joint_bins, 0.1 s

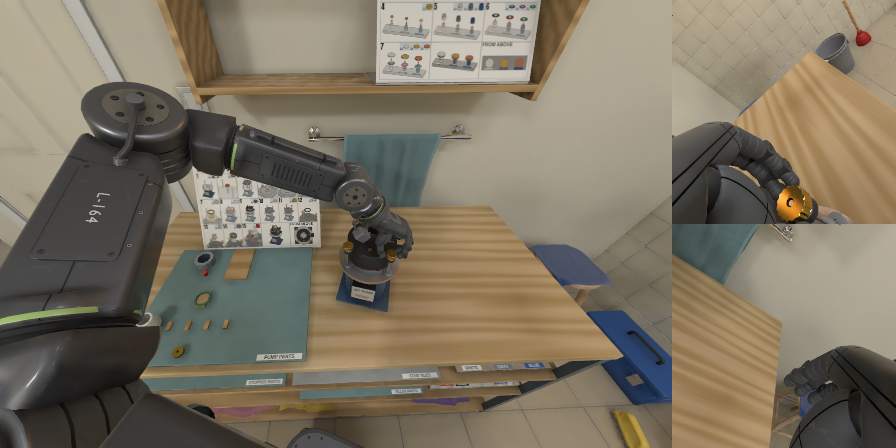R joints 27 105 -4 120 96 -71 29, 419 -385 383, 0 0 -100, 100 0 0, 81, tips 13 -10 103, 18 89 104, 3 90 105, -11 90 102, -24 88 86. L joints 117 30 -123 106 109 -29 -2, 491 8 225, 0 0 -100, -39 92 0, 25, tips 13 -21 104, 20 -58 105, 5 -58 105, -9 -34 55, -18 -33 50. Torso joints 719. Base. Head 18 42. Camera 133 24 616, 71 23 -67, 31 -95 0

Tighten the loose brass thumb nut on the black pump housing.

128 128 128 128 128 128 128 255 128 128 128 128 128 128 128 128 128 128 128 128 128 128 128 129 128 128 129 127 128 129 50 128 128 128 128 128 128 128 128 128 128 128 128 128 128 128 128 128 128 128 128 128
